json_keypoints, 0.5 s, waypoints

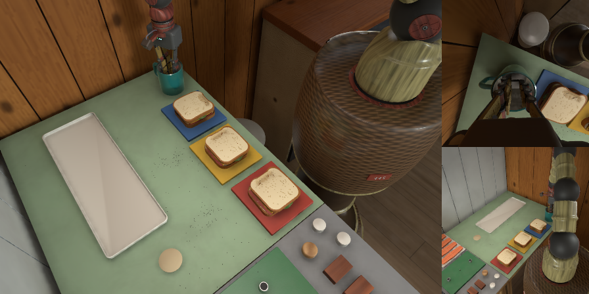R -206 -580 66, 0 0 -100, 49 87 0, 18. Base. Camera 616 -441 759, -59 2 -80, 4 100 0
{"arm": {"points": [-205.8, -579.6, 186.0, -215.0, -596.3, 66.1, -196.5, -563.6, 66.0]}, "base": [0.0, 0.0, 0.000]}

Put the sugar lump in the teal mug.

{"arm": {"points": [-206.1, -578.2, 150.1, -219.0, -602.5, 30.3, -193.0, -556.5, 29.8]}, "base": [0.0, -0.2, 0.000]}
